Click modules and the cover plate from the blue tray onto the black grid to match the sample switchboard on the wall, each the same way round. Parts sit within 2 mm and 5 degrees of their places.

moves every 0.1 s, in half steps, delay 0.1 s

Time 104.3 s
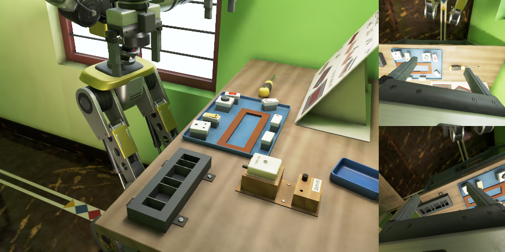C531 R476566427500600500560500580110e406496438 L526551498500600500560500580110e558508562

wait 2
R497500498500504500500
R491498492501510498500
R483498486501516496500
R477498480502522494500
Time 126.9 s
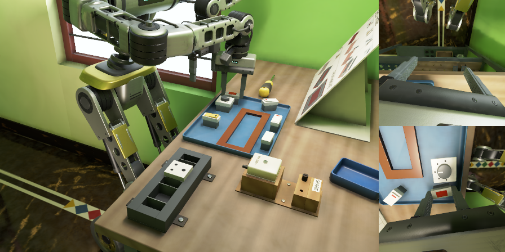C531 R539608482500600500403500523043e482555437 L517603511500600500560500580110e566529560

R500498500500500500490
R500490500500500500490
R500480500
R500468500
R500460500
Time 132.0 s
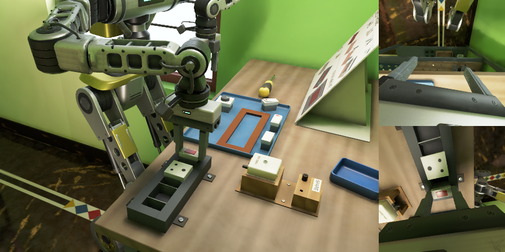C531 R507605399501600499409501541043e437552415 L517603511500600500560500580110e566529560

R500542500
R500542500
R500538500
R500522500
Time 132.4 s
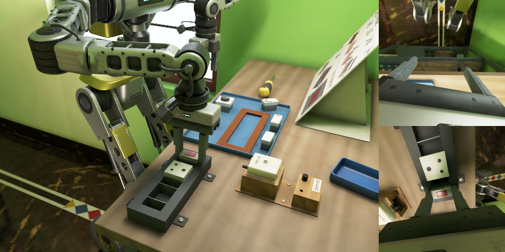C531 R507606399501600499409501542043e436553415 L517603511500600500560500580110e566529560

R500510500
R500502500
R500496500
R500494500
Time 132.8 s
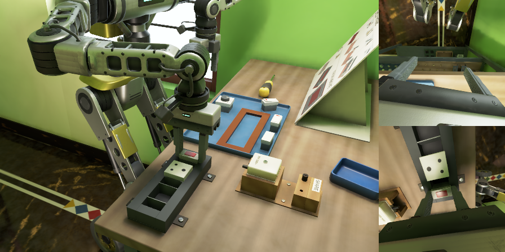C531 R507606399501600499409501541043e436553415 L517603511500600500560500580110e566529560

hold
hold
R500494500502500501510
R500494500502500501508
hold
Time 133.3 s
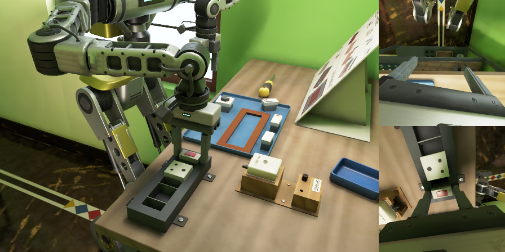C531 R507605399501600500409501542052e436553415 L517603511500600500560500580110e566529560

hold
R499490502
R501470503
R507450512500496500500e506476499
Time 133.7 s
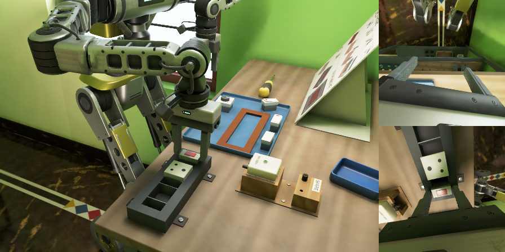C531 R507601400500600500409500541051e437552415 L517603511500600500560500580110e566529560

R519438529499490502500e519470500
R535442549499484502503e531474504
R549454568500478500500
R558470576500474500500
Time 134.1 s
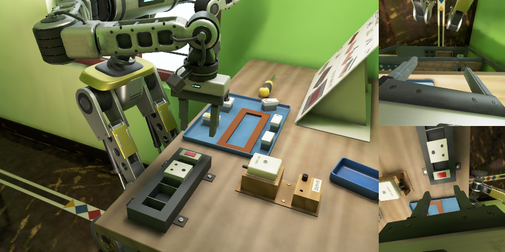C531 R515590411500600500404500529054e443546416 L517603511500600500560500580110e566529560

R564484580500474500500
R569496581500474500503
R568504578500474500500
R569510577500474500500e572500528
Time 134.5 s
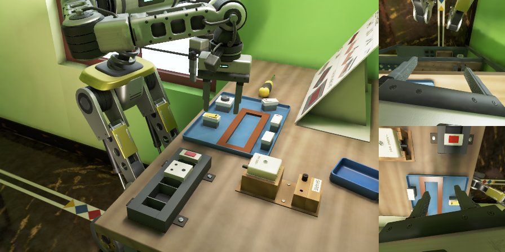C531 R528589426500600499401500512057e457546420 L517603511500600500560500580110e566529560

R569514577501474498500e574498534
R569516576501472498500e572502540
R568516578500472500500e570504546
R564516580500474500500e571504552
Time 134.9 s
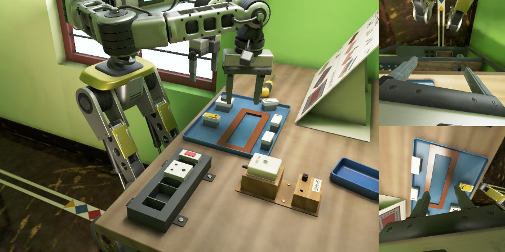C531 R544593445499600500401499489057e473546429 L517603511500600500560500580110e566529560

R563512582500474500500e568500557
R563512582501478498500
R563510582501486498500
R559512577500492500500
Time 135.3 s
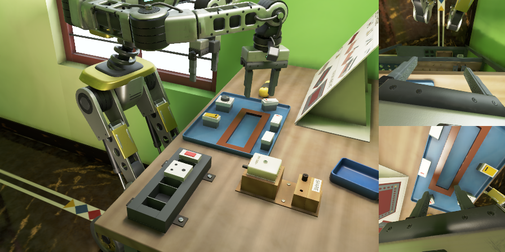C531 R556595460500600500403500477057e487547442 L517603511500600500560500580110e566529560

R552512567
R538516551
R525520531
R512518515
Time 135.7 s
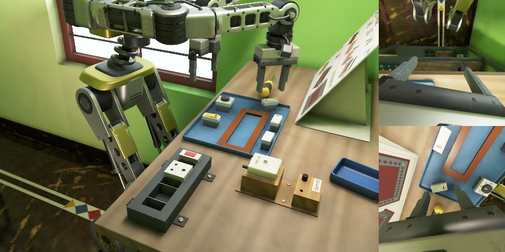C531 R565598471499600500403499475057e495548455 L517603511500600500560500580110e566529560

hold
hold
hold
hold
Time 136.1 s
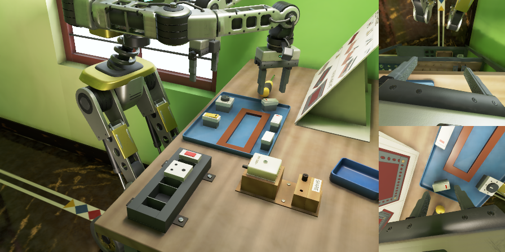C531 R565599472500600500403500475057e495548455 L517603511500600500560500580110e566529560

R503514499
R503526499
R500534500
R500532500
R500524500
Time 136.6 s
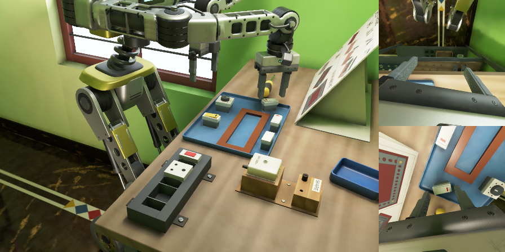C531 R565605472499600500403499475057e495552456 L517603511500600500560500580110e566529560

R500516500
hold
R500504500
hold
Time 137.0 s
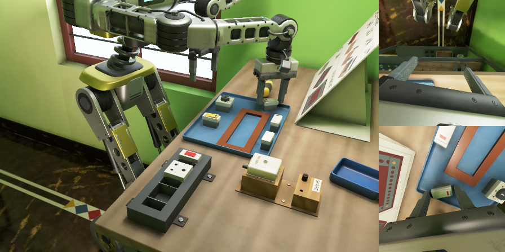C531 R565608472500600500403500475057e495553456 L517603511500600500560500580110e566529560

hold
R500500500500500500460
R500500500500500500460
R500500500500500500460
hold
R500498500500500500460
R500500500500500500490
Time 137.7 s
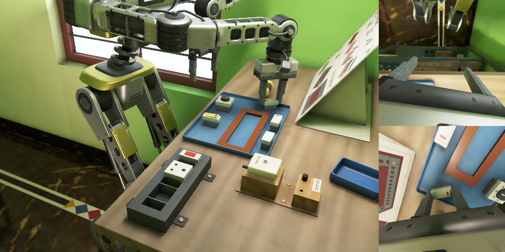C531 R565608472500600500403500475043e495553456 L517603511500600500560500580110e566529560

R500498500500500500490
R500490500500500500490
R500478500
R500468500e499476497
R500462500
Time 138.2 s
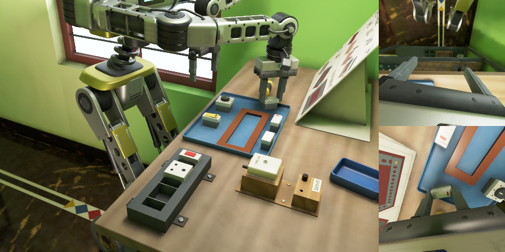C531 R565605472500600500403500475043e495550456 L517603511500600500560500580110e566529560

R500462500
R500468500
R500480500
hold
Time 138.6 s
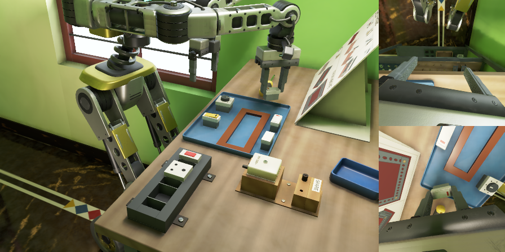C531 R565597472500600500403500475043e495547456 L517603511500600500560500580110e566529560

hold
hold
R489492483500502500500
R478484469500506500500
R472484458501518498500
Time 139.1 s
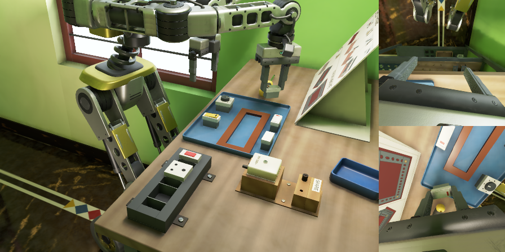C531 R564596470500600500403500476043e493546452 L517603511500600500560500580110e566529560

R473492461500528500500
R475496465500534500500
R479496470500538500500
R481496474500540500500
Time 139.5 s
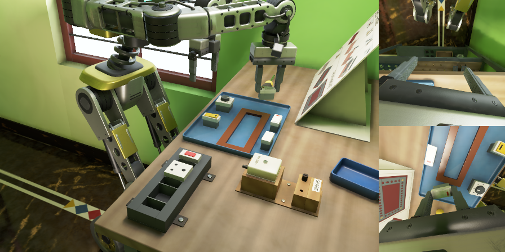C531 R559594462501600500400501497043e488547444 L517603511500600500560500580110e566529560

R482498476499538502500
R483498475499538502500e483494479
R483498475502538501500
R481496474500538500500
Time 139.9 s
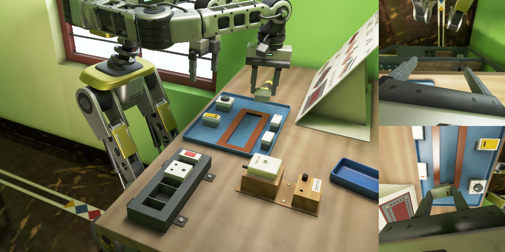C531 R554594456500600500404500529043e485546439 L517603511500600500560500580110e566529560

R481496474500538500500
R483496475500538500500
R482498476500538500500
R482498476500538500500
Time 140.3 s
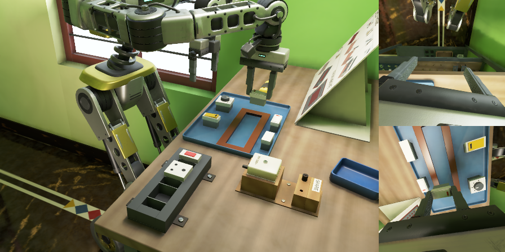C531 R551593451500600500415500552043e480547435 L517603511500600500560500580110e566529560

R480498475500538500500
R481498474500538500500
R480496475500538500500
R481496478500538500500
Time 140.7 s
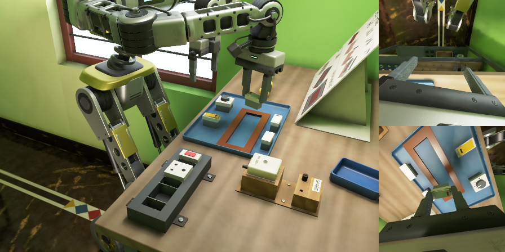C531 R547592446500600500433500574043e476547431 L517603511500600500560500580110e566529560

R479496477500538500500e482494484
R479498477500538500500e478494483
R479496477500540500500
R478496479502538501500
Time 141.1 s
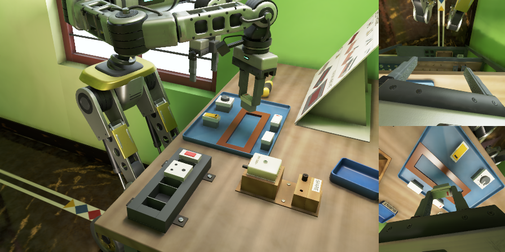C531 R542592440500600500460500592043e472547428 L517603511500600500560500580110e566529560

R478496479502538501500
R478496479500538500500
R479496477500538500500
R480496475500538500500
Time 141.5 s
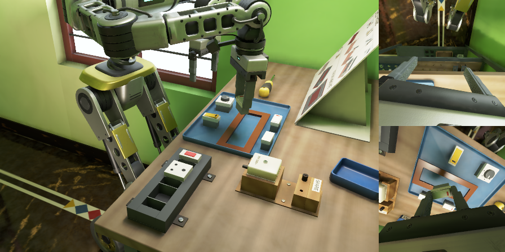C531 R538591436500600500483500599043e467547425 L517603511500600500560500580110e566529560

R482496476500538500500
R482496476499538502500
R480498475499538502500
R481498474500538500500
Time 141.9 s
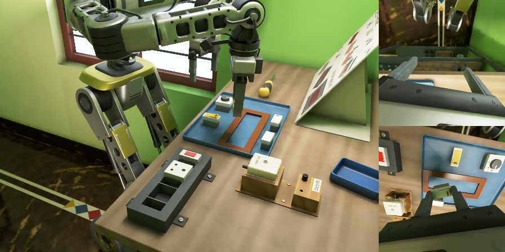C531 R533590430500600500515500599043e463547423 L517603511500600500560500580110e566529560

R483496475500538500500e480492490
R483496475500538500500
R483496475500538500500
R483498475500538500500
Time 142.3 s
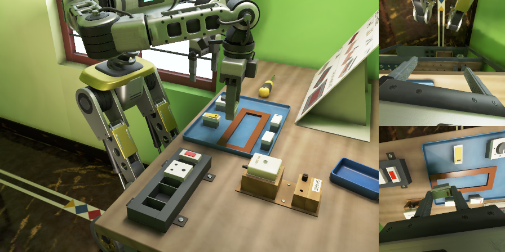C531 R530589425500600500539500592043e459547421 L517603511500600500560500580110e566529560

R483498475500538500500
R484498473500538500500
R484496473500538500500
R481498474500540500500
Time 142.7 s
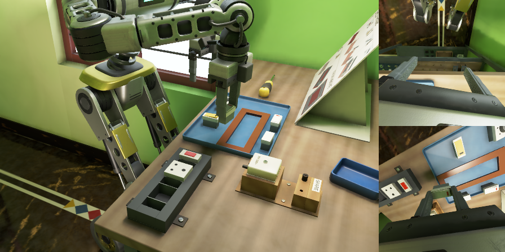C531 R526589419500600500566500575043e455547419 L517603511500600500560500580110e566529560

R483498475500538500500
R483498475500538500500
R483498475500538500500
R483498475500538500500
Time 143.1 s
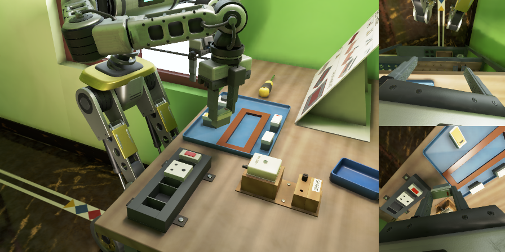C531 R523588414500600500585500553043e452547418 L517603511500600500560500580110e566529560

R483498472500538500500
R481500474500538500500e483492493
R482500476499538502500
R482500476498538499500
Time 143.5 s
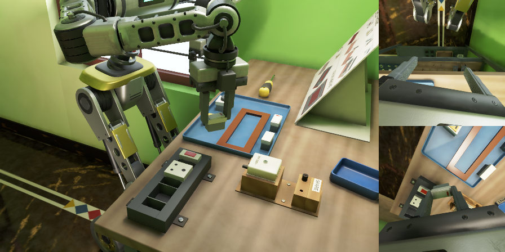C531 R519588408500600500596500527043e449546417 L517603511500600500560500580110e566529560

R482502476500538500500
R480502475500538500500
R480502475500538500500
R479504477500538500500
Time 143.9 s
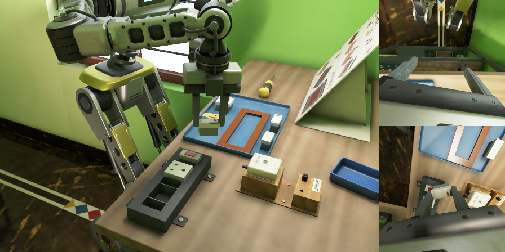C531 R515588404500600500600500502043e445547416 L517603511500600500560500580110e566529560

R479506477500538500500
R478508479500538500500
R475512479500538500500
R469520478500534500500
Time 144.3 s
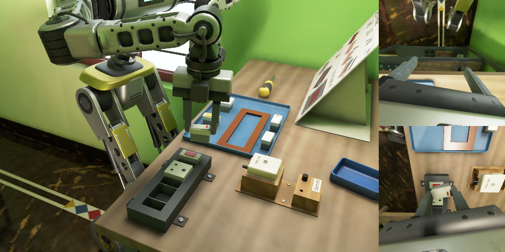C531 R511590399500600500597500474043e441548415 L517603511500600500560500580110e566529560

R466526475500528500500
R474532481500516500500
R488532490
R497522498
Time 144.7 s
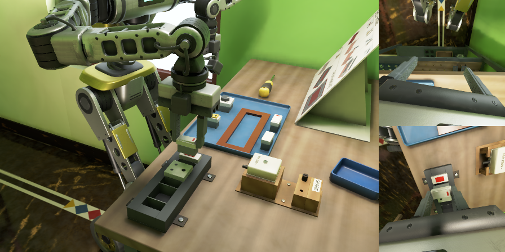C531 R505596395500600500591500458043e436551415 L517603511500600500560500580110e566529560

hold
hold
hold
R500508500500502500500
R498516499
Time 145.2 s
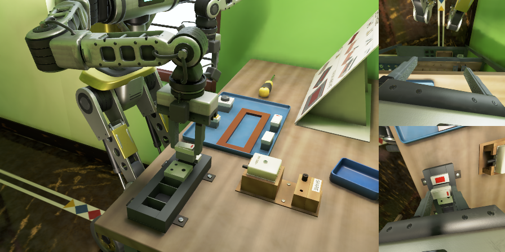C531 R505598394500600500591500458043e436551415 L517603511500600500560500580110e566529560

R498516499
R500512500
R500510500
R500512500
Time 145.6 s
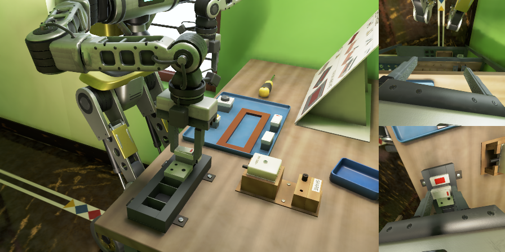C531 R504601394500600500591500458043e436553415 L517603511500600500560500580110e566529560

R500516500
R500518500e500502500
R500518500e500500500
R500520500
